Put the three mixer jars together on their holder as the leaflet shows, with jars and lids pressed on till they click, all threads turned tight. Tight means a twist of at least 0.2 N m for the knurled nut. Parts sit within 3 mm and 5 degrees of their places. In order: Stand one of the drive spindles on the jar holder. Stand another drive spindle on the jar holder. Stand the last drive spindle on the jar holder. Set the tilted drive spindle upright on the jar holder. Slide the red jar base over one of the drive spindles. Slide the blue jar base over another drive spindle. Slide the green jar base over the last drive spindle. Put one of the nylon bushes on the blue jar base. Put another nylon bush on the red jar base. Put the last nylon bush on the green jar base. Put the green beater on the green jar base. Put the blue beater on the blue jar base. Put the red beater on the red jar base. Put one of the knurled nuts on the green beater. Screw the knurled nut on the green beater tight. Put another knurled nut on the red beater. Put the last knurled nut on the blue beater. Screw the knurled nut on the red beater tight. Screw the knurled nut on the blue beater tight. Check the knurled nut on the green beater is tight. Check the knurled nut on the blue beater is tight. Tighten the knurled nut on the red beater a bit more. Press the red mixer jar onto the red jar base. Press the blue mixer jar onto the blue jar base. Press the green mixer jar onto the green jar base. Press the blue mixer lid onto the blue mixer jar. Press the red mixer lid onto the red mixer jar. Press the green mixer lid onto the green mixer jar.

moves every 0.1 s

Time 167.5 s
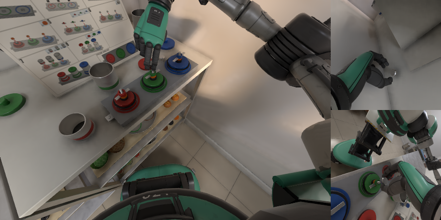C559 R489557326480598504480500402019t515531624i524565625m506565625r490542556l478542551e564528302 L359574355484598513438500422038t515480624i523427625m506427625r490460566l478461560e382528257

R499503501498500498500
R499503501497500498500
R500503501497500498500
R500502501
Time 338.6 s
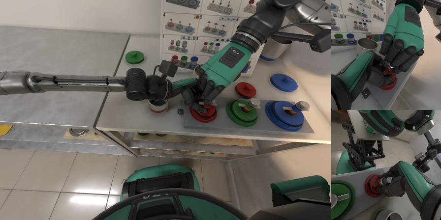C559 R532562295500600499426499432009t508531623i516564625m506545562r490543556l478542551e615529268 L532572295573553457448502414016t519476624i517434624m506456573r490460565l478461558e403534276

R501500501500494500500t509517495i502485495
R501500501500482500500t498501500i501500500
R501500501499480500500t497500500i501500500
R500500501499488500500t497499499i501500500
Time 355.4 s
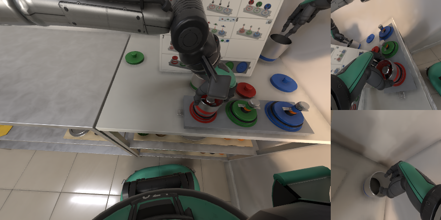C559 R631554380500600500526500597021t515522624i515572626m506543574r490541566l479539559e608524276 L532564294500600500401500484063t515489624i521411625m504411625r487418622l472417609e424510284

L501502498
L500505499
L499506500
L499507500
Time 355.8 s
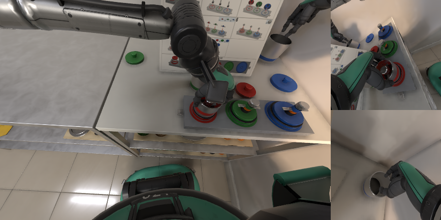C559 R631554380500600500526500597021t515522624i515572626m506543574r490541566l479539559e608524276 L532566294500600500401500484063t515489624i521411625m504411625r487418622l472417609e424511285

L500506500
L500509500
L500511500
L499513500
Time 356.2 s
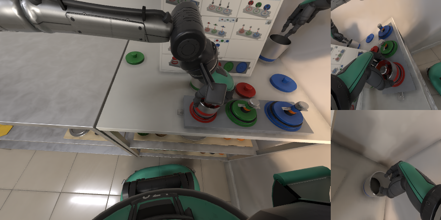C559 R631554381500600500526500597021t515522624i515572626m506543574r490541566l479539559e608524277 L532567294500600501401501484064t515490624i521411625m504411625r487418622l472417609e424512285

L499515500t505450484i499530496m501517498r500507499
L499517500
L499517501
L499517501r501505500
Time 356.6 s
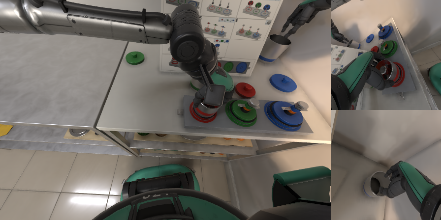C559 R631554381500600500526500597021t515522624i515572626m506543574r490541566l479539559e609524277 L532567295501600501401501484063t515490624i521412625m504411625r487419621l472417609e424512286

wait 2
Rt500498501i500503500m500500501
Rt500485502i500519499m499502509r500499505l500499502
Rt499466498i500534495m498526534r498509529l501498514
Rt500453487i502545486m497565538r496543547l497520540
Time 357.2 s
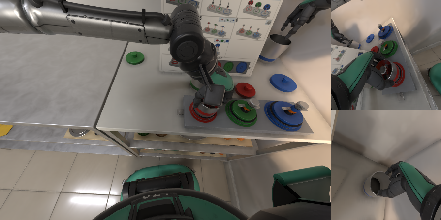C559 R631554381500600500526500597049t515506626i515591625m505548589r490540576l479537564e609524277 L533567295501600501401501484063t516490624i521412625m504411625r487419622l472417609e424512286

Rt500459482i503537484m499579521r494580534l492562538
Rt499475484i504522488m500556500r497573510l488583508
Rt501491492i504510493m501525494r502541493l493563484
Rt501497496m500510495r503517492l499528481
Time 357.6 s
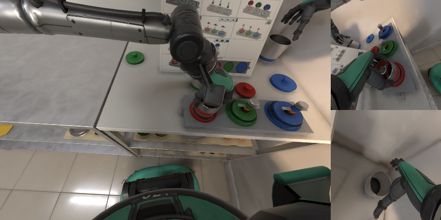C559 R631554381500600500526500597096t514465609i519627609m504623612r485618611l469610598e609524277 L532567294501600501401501484063t516490624i521412625m504411625r487419622l472417609e424512285

Rr502510495l501508491
R502506502t500505505i501493506m500495505r501498504l503493507 L499512500499500501500t501473496i499515500m500508500r500502500
R504515503t500512509i500488510m500488510r500490509l503489511 L499504500500499501500t499500500i500501500m500501500r500501500
R505521503t500512509i500488510m500488510r500488509l502489511 L500501501500498500500t500501500i500499500m500499500r500499500l500499500
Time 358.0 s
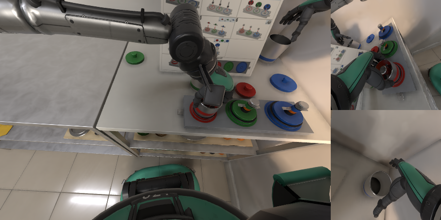C559 R632556381500600500526500597096t515469612i521623613m504624614r488623611l472616594e608524277 L532567294501600501401501484065t515491624i521411625m504411625r487418622l472417609e424512285

R503522502t500510506i500487508m500488508r500489508l500495504 L500501501t500501500i500499500m500499500r500498500l500498500
R501520500i500493504m500494503r500495503l500497502 L499500500t500501500i500498500m500498500r500497500l500497500
R500517500t500503502i500495503m500495503r500496503 Lt500501500i500497500m500497500r500497500l500497500
R500512500t500503502l500499501 Lt500508499i500492500m500492500r500492500l501494499
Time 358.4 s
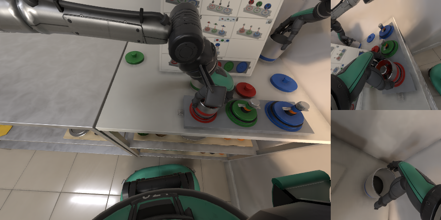C559 R632565381500600500526500597096t515479618i521612620m504613622r488613618l472609598e609527276 L532567294501600501402502482071t515494624i521408625m504408625r487416622l472414609e423512285

R500506500t500503502m500499500 Lt500513499i500489500m500488500r500487500l501491498
R500502499t500508502i500492503m500495501 L500494500t500512500i499492500m500488500r501487500l500491497
Rt500499499i501500500m500500501 L500482499t500506501i500496500m500494500l500493497
Rt500499500i500502499m500501500 L500473500i500501500m501500500l500496498e500486497
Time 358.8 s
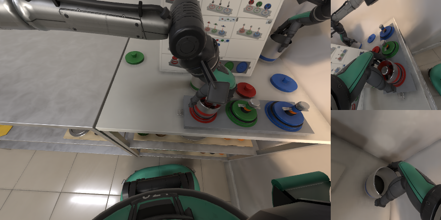C559 R632566381500600500526500597096t515485621i521607623m504609623r488612619l472609599e609528275 L532565294501600501402502482095t515507624i521397625m504396625r487402622l473405607e423511284

L500471500t500499500i500502500m500503500
L500478500i500503500m500504500
L500489499t500499500i500498499m500504500
hold
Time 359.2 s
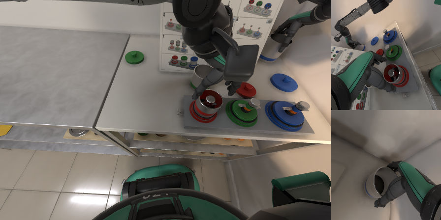C559 R633566381500600500526500597096t515483620i521611621m504611622r488612619l472609599e609528275 L532554294501600502402502482089t515506624i521404627m504399625r488401622l473402606e423506283

hold
Li500496498
R499500500t500505503i500495503m500496503r500494502l500493505 Li500496498
R498499499501498500500 Li500496498
Rt500505502i500494503m500495502r500495502
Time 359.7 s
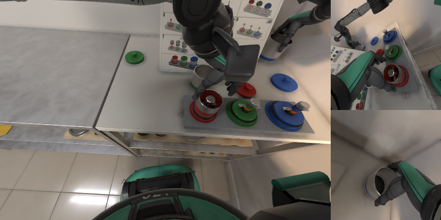C559 R632566381500600500525500597096t515486622i521608623m504609625r488608621l472603603e609528275 L532554294501600501402502482088t515506625i521404627m504401625r488401622l473402606e423506283

R500499499500499500500t500501501i500498501m500494501r500497501
Rm500494500r500494500
Rt500501500m500495500l500502499
Rm500495500r500495500l500503498
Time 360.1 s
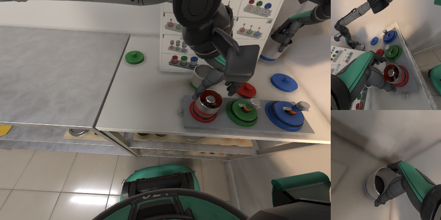C559 R632566380500600500524500597096t515485622i521608623m504602625r488601621l472603603e610528275 L532554294501600501402502482088t515506625i521404627m504401625r488401622l473402606e423506283

Rm500495500r500494500
Rm500495500r500494500
Rm500495500r500494500
Rt500509503i500494502m500498500r500501500l500498501
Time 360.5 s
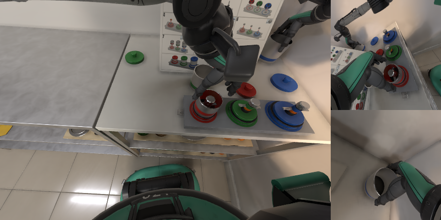C559 R632566380500600500524500597096t515486622i521607624m504597625r488595621l473602604e609528275 L532554294501600501402502482088t515506625i521404627m504401625r488401622l473402606e423506283

Rt500530504i500484504m500493500l499497501
Rt501549502i499475505m500488500l499497502
Rt502552499i499474504m500484499l499497501
Rt502547499i499472504m500481499l499500500
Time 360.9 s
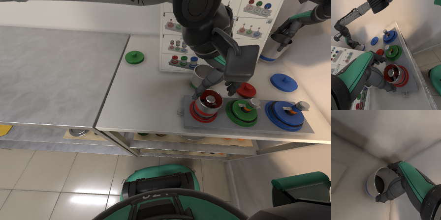C559 R632566380500600500524500597092t515495624i522605624m504599625r488596621l472596606e610528275 L532554294501600501402502482088t515506625i521404627m504401625r488401622l473402606e423506283

Rt501545499
Rm501480499l500502500
Lt500506499i500491498m500494500r500493500l499494497
R500500499l501499500
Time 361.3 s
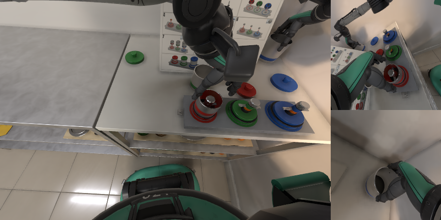C559 R632566380500600500524500597091t515495624i522603625m504599625r488596621l472596607e609528275 L532554294501600501402502482095t515508624i521401626m504397625r488396622l472399604e423506283

R499493498 L501500508
R499483496500499500500 L502500523
R496475489500496500500e508489489 L504499539
R492476476500492500500e517493474 L506498554500501501500
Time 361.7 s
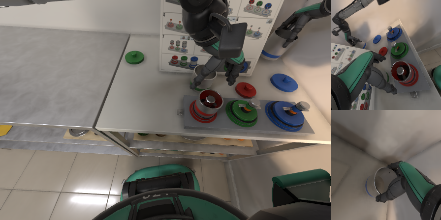C559 R631559377500600500520500598091t515495624i522603625m504599625r488597621l473593608e611526272 L533555306501600501402501483096t515511623i521397625m504395625r488394622l472396603e426509284

R489481462500487500500e524497461 L506498558
R486484452500482500500 L506499553500501501500
R483485447500478500500t503544499i498473504l499504498 L505503541
R482484445500477501500 L503509525
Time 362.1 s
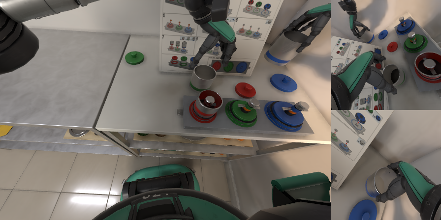C559 R624553357501600501494499600091t515495624i522603625m504599625r488597621l473593608e621525254 L536556326499600499401499484096t515511623i521397625m504395625r488394622l472396603e436514287

R482484445499477501500 L500512512
R482484445499477501500 L500510504500500500500
R482484445499477501500 L500505501
R483485445499477501500e503498461
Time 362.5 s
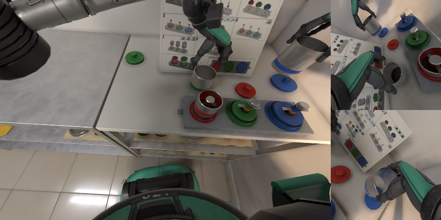C559 R617547335500600500462500592091t516495624i522603625m504598625r488597621l473593608e625521235 L536559328499600499401499484096t515511623i521397625m504395625r488394622l472396603e438517288

R483485446500476501500
R482485446500476501500
R482484446499477501500
R482484446499477500500
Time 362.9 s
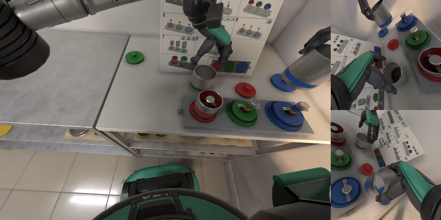C559 R609541312500600500433500575091t516495624i522603625m504598625r488597621l473594608e624521219 L536559328499600499401499484096t515511623i521397625m504395625r488394622l472396603e438517288

R483485448499479500500
R485486451499482501500
R488491460499486501500e495506479
R491497471499491501500e496508485
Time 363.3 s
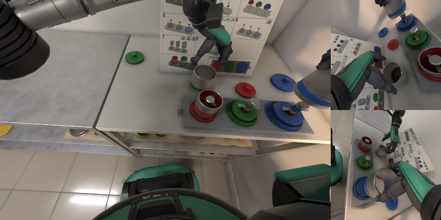C559 R603537294500600500418500557091t516495624i522603625m504598625r488597621l473594607e622523208 L536559328499600499401499484096t515511623i521397625m504395625r488394622l472396603e438517288

R494503483499496500500e496504487
R497507493e497502492 Le499498499
R499508498
R500506500
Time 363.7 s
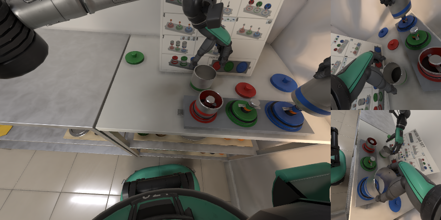C559 R602540290500600499417501555091t516495624i522603625m504598625r488597621l473594607e621524204 L536559328499600500401499484096t515511623i521397625m504395625r488394622l472396603e438516288

R500504500
hold
hold
R500499499t501543499i498473504m501480499
hold
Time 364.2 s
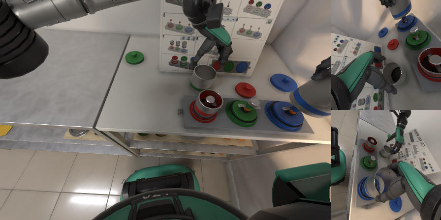C559 R602541290500600499417500555091t516495624i521603625m504598625r488597621l473594607e621524204 L536559328499600499401499484096t515511623i521397625m504395625r488394622l472396603e438517288

R500503499
R500511500501499500500
R500519500
R500523500
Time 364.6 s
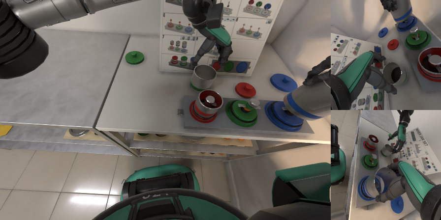C559 R602546290500600500416500554091t516495624i521603625m504598625r488597621l473594607e620525202 L536559328499600499401499484096t515511623i521397625m504395625r488394622l472396603e438517288

R500523500
R500519500
R499511500
R500504499
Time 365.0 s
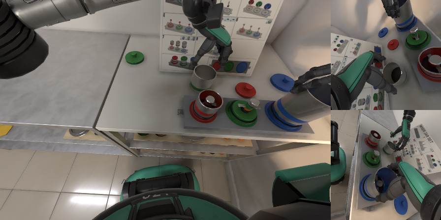C559 R602554291500600500416500554091t516495624i521603625m504598625r488597621l473594607e619525200 L536559328499600499401499484096t515511623i521397625m504395625r488394622l472396603e438517288

R500500499
hold
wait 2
R500502500
R499504500
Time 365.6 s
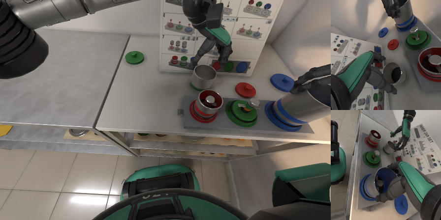C559 R602554290500600500416500554091t516495624i521603625m504598625r488597621l473595607e619525199 L536559328499600499401499484096t515511623i521397625m504395625r488394622l472396603e438517288

R499505499
R499505499
R500505500
R500506500t500542499
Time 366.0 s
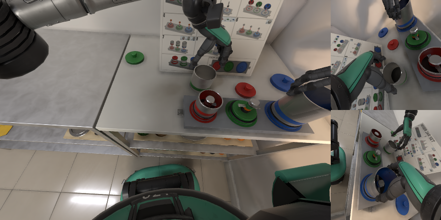C559 R602556290500600500416500554091t516495624i521603625m504598625r488597621l473595607e619525199 L536559328499600500401499484096t515511623i521397625m504395625r488394622l472396603e438517288

R500508500
R500510501
R501512501
R501514501499500500500t502548498i499474504m500485499
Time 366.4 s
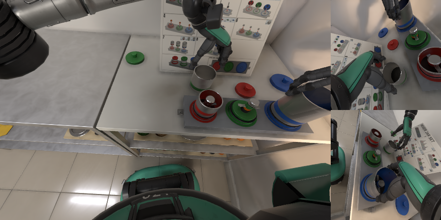C559 R602556291500600501416500555092t515494624i521603625m504598625r488597621l473595607e619525199 L536559328500600500401500484096t515511623i521397625m504395625r488394622l472396603e439517288

R501516500
R501517501
R501517501
hold
L502501502
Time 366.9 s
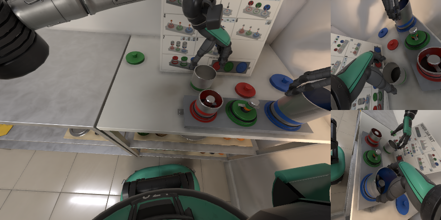C559 R603557291500600501416500555092t514494624i521603625m504598625r488597621l473595607e619525199 L536559328500600500401500484096t515511623i521397625m504395625r488394622l472396603e439517289

hold
R500516501t502536501i499480504m500488500 L502502502500500500500
R500509501499499500500t500512502i500493502m500496500l500501500 L503509502
R500501500500498500500t500499500i500501500m500501500 L504517502
R500500500m500501500r500502500 L503521502500501500500
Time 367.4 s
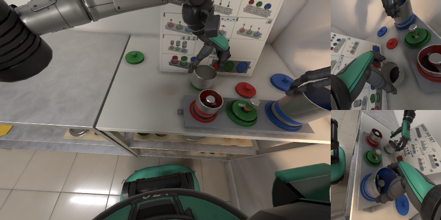C559 R602556290500600501416500554096t514492623i521607624m503600625r488597621l472596607e619525198 L537564328500600500401500484096t515511623i521397625m504395625r488394622l472396603e438518288

Rt500499500i500499500m500502500r500503500l500502499 L501521501
Rt500499500i500499500m500502500r500503500 L500518500e500505500
Rt500496499i500502499m500506500r500507500l500506497 L500515500
Rt500492497i500509494m500510498r500512498l500510494 L500508500
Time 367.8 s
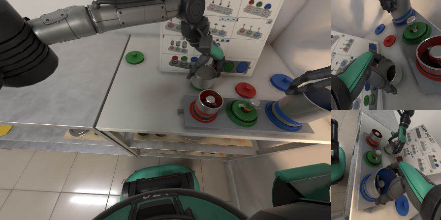C559 R602556290500600501416499554096t514487622i521608623m503604625r488603621l472601604e619525198 L537571328500600500401500485096t515511623i521397625m504395625r488394622l472396603e439521288

R501499500t501492497i500513492m501509498r500511497l500509494
R500488500t501496498i500507495l500507496 Li501498499
R500477499t501500500i500499500r500502499l499506496
R500473499i500494504e503500507 Li501497499
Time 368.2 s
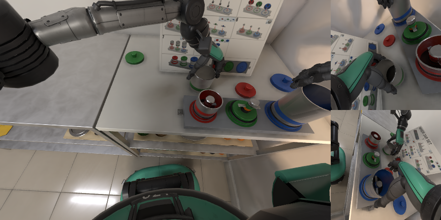C559 R602552290500600501416500554096t515481620i521617618m504611623r488612619l472608599e619524199 L537571328500600500401500485096t515511623i521398625m504395625r488394622l472396603e438522288

R499475500i500494504l500501499e504503510
R500484500t500501500e503502508
R500494500e501499502 Li500498499
hold
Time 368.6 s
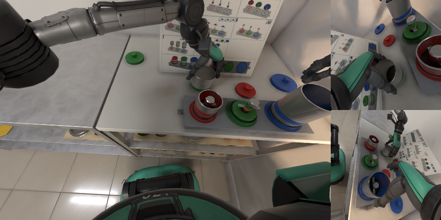C559 R602545290500600501416500554096t515483620i521611622m504611623r488612619l472609599e620525202 L537571328500600500401500485096t515512623i522397625m504395625r488394622l472396603e438522288

Li499499500
Lt500493501i500499500m500503500r500502500l500502501
L499500499500498500500t500491501m500505500r500504500l500503502
L498499498500497499500m500505500r500504500l500502501
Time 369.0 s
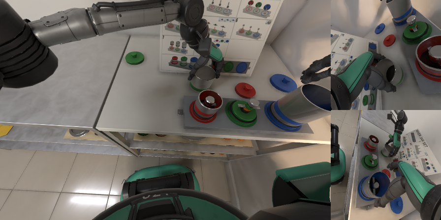C559 R602545290500600501416500554096t515483620i521611622m504611623r488612619l472609599e620525202 L536571328500600500401500483092t516504624i521397625m504399625r488397622l472398604e438522288

L498499498t499501500m500505500r500504500
Lm500505500r500504500
Lm500505500r500504500l500499500
Lm500505500r500504500
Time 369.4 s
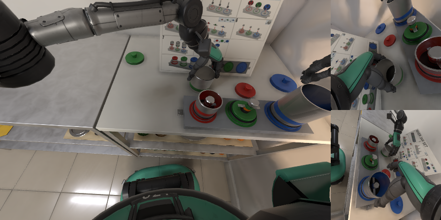C559 R602545290500600501416500554096t515483620i521611622m504611623r488612619l472609599e620525202 L536571327501600500402501483091t515507624i521397625m504405625r488402622l472398604e437522288

Lm500505500r500504500
Lm500505500r500504500l501504502
Lt500498501m499500500l500505503
Lt501479502i499509502m500504500l500505502
